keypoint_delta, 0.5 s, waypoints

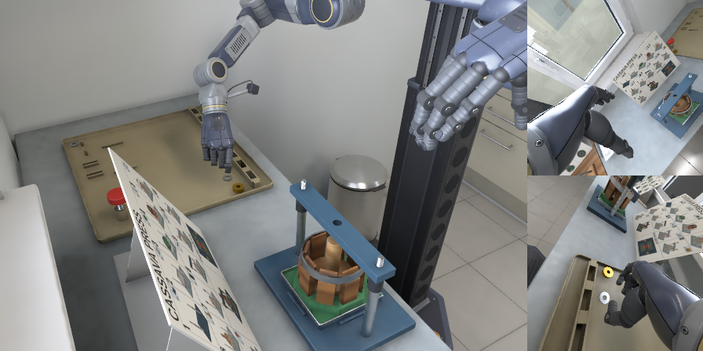R -98 683 976, 1 100 -3, 17 -3 -99, 20, tips 16 23 106, 17 71 108, 6 44 74, -10 40 66, -21 39 60. L 223 253 441, 0 100 0, 99 0 14, 96, tips 15 12 123, 21 -106 124, 4 -106 125, -13 -107 122, -28 -104 102. Base. Camera 725, 0 59 81, 100 1 0

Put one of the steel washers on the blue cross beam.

R500541501500500497500501506t500500500i500500500m500500500r500500499l501500500 L500500500 B500500500
